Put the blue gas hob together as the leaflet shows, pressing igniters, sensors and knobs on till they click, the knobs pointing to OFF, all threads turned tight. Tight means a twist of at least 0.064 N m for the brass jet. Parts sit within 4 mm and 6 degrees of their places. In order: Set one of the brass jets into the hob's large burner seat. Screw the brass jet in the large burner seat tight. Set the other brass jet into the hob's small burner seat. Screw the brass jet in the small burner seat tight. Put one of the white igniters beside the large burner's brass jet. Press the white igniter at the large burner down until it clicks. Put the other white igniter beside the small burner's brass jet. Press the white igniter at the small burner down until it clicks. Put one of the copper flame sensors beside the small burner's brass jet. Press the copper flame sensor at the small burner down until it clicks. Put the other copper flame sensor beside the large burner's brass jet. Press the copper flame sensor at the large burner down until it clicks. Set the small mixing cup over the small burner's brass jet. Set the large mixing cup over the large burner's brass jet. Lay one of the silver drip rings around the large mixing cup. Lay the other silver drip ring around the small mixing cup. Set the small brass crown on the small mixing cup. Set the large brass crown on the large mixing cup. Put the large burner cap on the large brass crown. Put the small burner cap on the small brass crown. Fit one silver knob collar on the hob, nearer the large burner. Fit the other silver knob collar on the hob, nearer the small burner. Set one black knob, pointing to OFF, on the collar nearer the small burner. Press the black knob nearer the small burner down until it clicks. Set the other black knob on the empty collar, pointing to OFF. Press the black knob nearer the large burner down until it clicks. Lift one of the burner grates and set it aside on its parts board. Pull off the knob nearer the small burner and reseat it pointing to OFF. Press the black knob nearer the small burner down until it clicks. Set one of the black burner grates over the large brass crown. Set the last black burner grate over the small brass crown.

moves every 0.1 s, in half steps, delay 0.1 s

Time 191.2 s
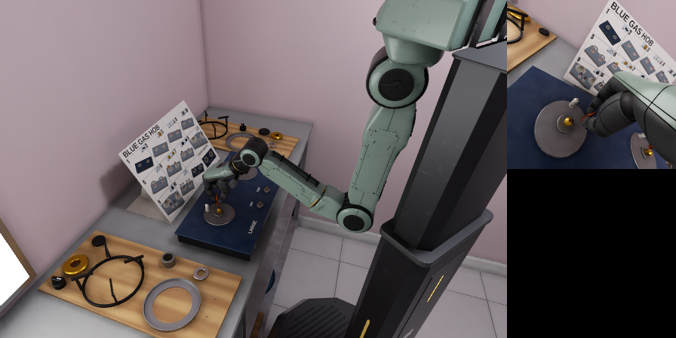C537 R474690467496600502412496547000t519542648i522568650m508554576r487551567e580665427

R500508500
hold
hold
hold
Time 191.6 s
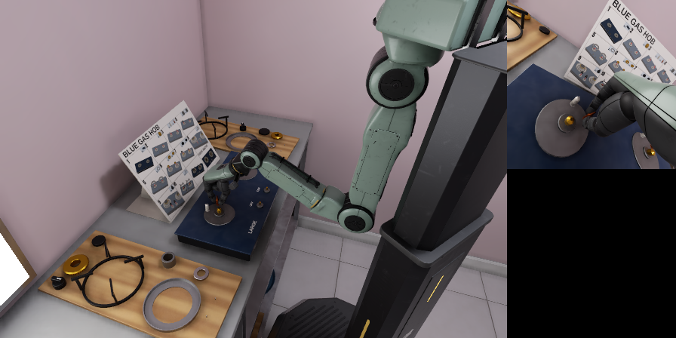C537 R474692468496600502412496547000t520542648i522568650m508554576r487551567e580666427

Rt501506498i500495498
Rt500501500i500500501
Rt500499500i500501500
hold
Rt500499500i500500499
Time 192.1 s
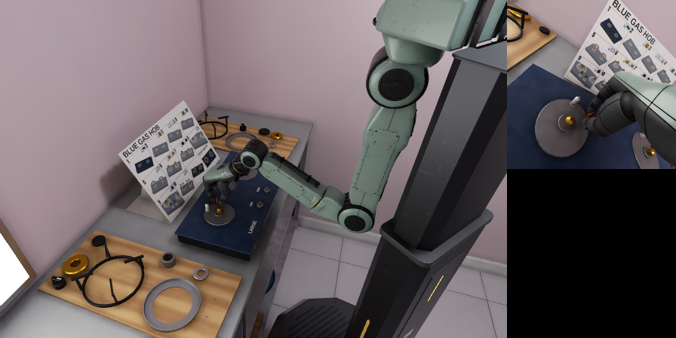C537 R474692467496600502412496547002t520541649i522570651m508554576r487551567e580666427

Rt500499500i500501500
Rt500495500i499505500m500500501r500500501
Rt500494500i499507500m500501504r500498506
Rt500496500m500499508
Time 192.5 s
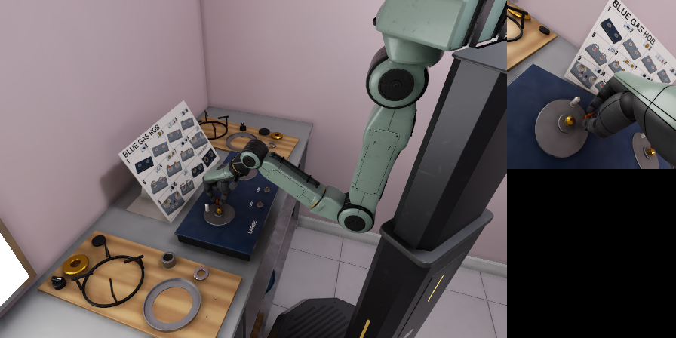C537 R474692467496600502412496547006t519538649i521572650m508554577r487551568e580666427

Rt500499500m500496507r500499506
R500488500m500498507r500499506
R503466501m500500506r500499506
R503454501
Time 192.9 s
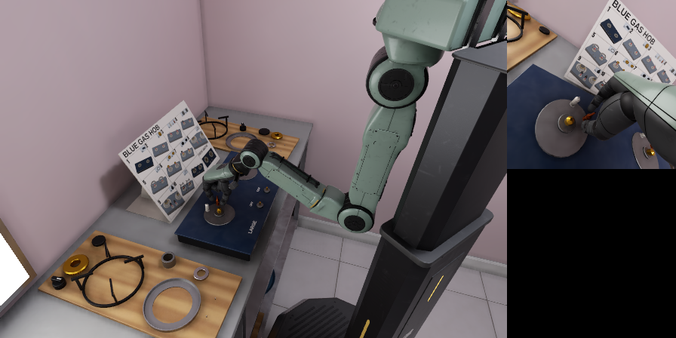C537 R474691467496600502412496547010t519535649i521577650m508551585r487549575e580666427

R502454499
R502468499r500500501
R500486500
hold
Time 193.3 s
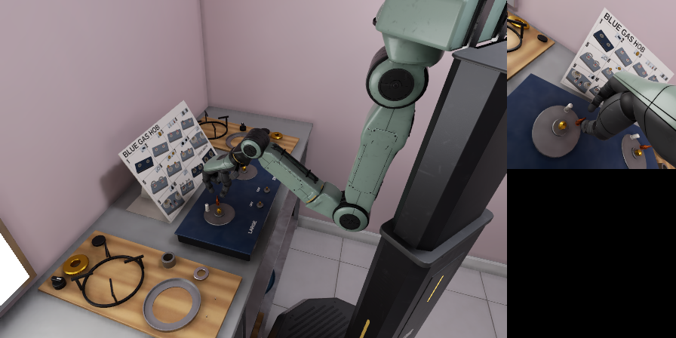C537 R475682467496600502412496547010t519535649i521577650m508553589r487548579e577665428

hold
hold
R518500491
R532502483
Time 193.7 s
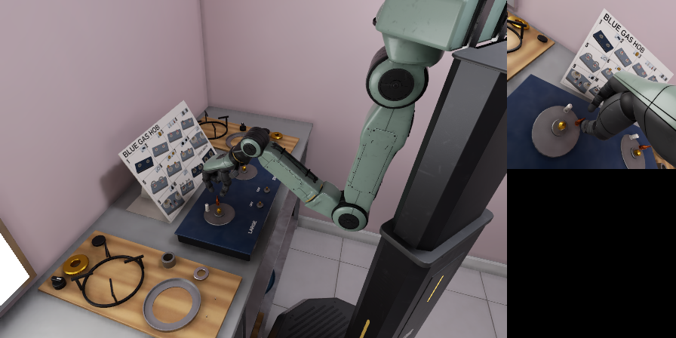C537 R475681467496600502412496547010t519535649i521577650m508553589r487548580e576665428

R525506487
R509508495
R500514500
R498520501
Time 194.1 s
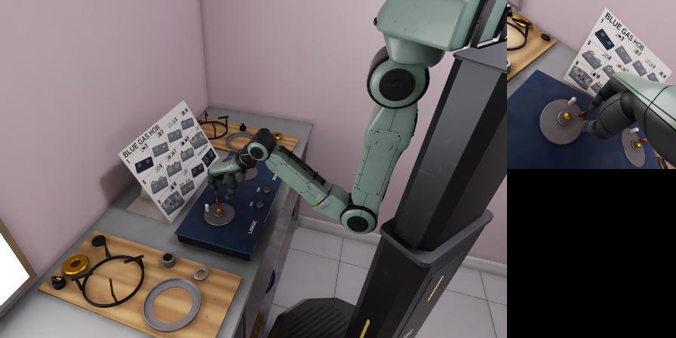C537 R479683465496600503412495547010t519535649i521577650m508553589r487548580e582666426

R500522500
R504530498
R504536498i499502501
R502542499i499503502
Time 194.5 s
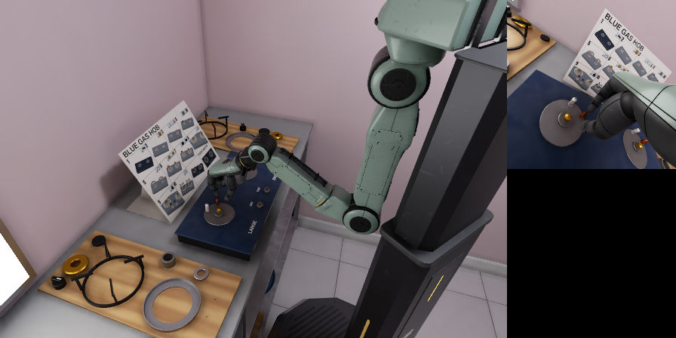C537 R478684465493600504412492547009t519535649i521574649m508553589r487548580e583665426

Ri499504502
Ri499507503
R505542497
Ri498509503
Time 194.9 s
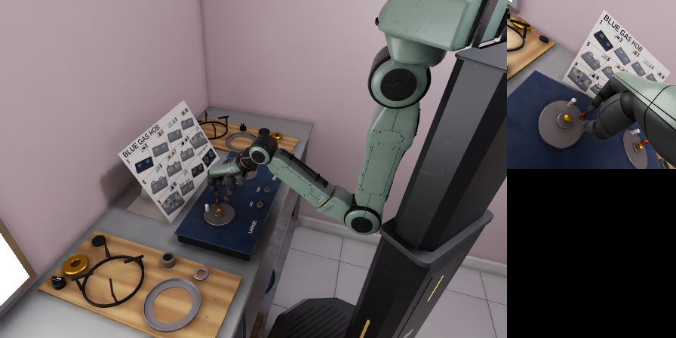C537 R478684465492600504412491547008t519535649i521572649m508553589r487548580e584665425

R505538497
R504516498i498510503
R499492494t500498500i498512503
R476486472495492491500t500495500i498514501
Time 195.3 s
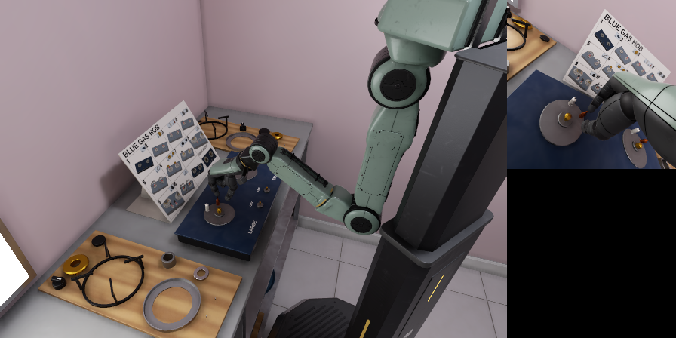C537 R479684465494600503412494547011t519535649i520579651m508553589r487548580e584666426

R453486446496484493500t500492500
R442504427498482492500t500490500i500505498
R437518420497482495500t500489500i500504499
R432524421497480499500
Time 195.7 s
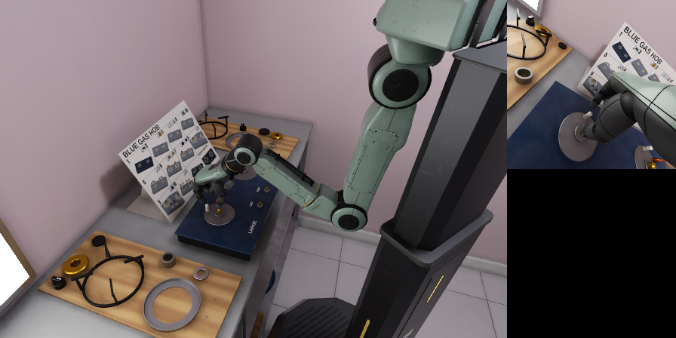C537 R469683452500600501407499537025t519526649i519589651m508553589r487548580e574665428

R432524421498480501500
R436524419498482501500
R436524419499484503500
R435524421499486503500
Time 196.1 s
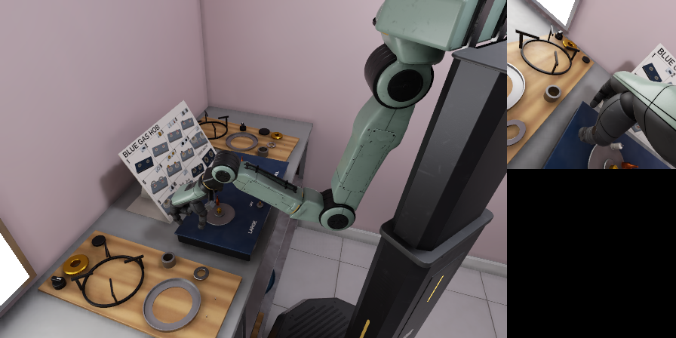C537 R454689434501600501403500524033t519520649i519592650m508553589r487548580e565664428

R438522427498488501500
R451518442498490501500
R468512462499494503500
R486506483
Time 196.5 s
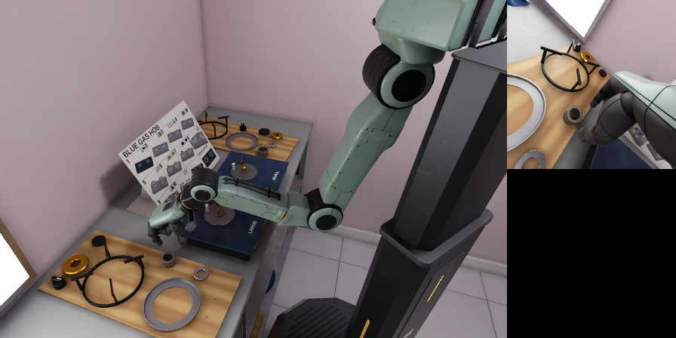C537 R441694418501600501401501515033t519520649i519592650m508553589r487548580e553662425

R497500495
hold
hold
hold
R500500500500498500500
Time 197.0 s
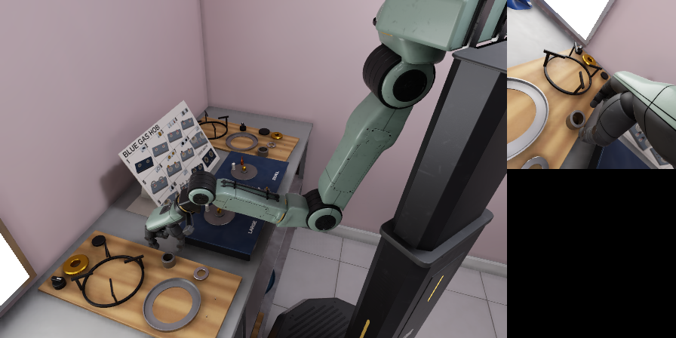C537 R441694417500600500401500515033t519520649i519592650m508553589r487548580e553662424

R499508498
R500524496
R501532493500498500500
R500534491
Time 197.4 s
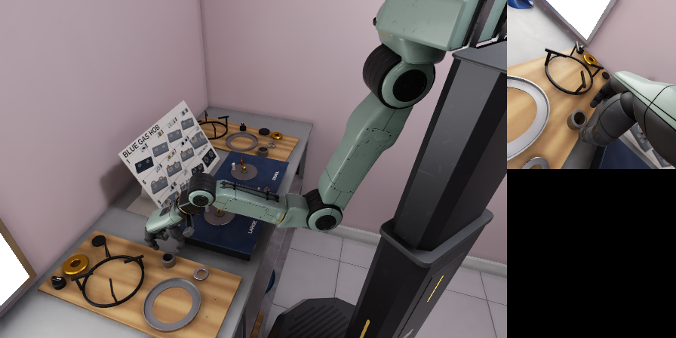C537 R441696417500600500401500514033t519520649i519592650m508553589r487548580e554662424

R500530491
R501528493
R500520496
hold
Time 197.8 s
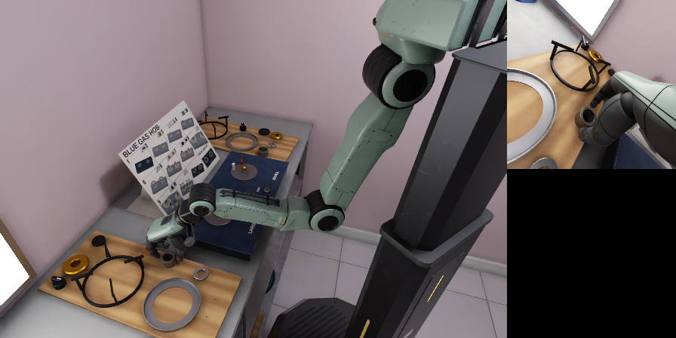C537 R440703415500600501401500513033t519520649i519592650m508553589r487548580e555662424

hold
Rt500504500i500496500
Rt500507500i500493500
Ri500493500
